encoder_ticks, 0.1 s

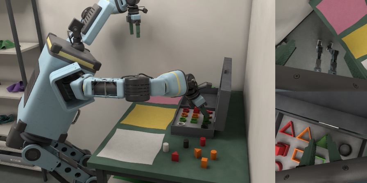R joints 137 56 -115 89 77 -55 45, 659 -404 80, 50 -6 -86, -12 -99 0, 24. L joints 169 27 -111 73 129 -106 44, 517 193 393, 1 0 -100, 0 -100 0, 110. Torso joints 344. Base. Camera -47 -1478 718, 30 88 -37, 94 -34 -5
3608,2690,735,3059,2928,1424,2564,24,3975,2351,791,2873,3516,845,2544,110,344,0,0,2048

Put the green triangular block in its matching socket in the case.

3600,2690,735,3056,2924,1431,2565,18,3975,2351,791,2874,3516,845,2544,110,344,0,0,2048
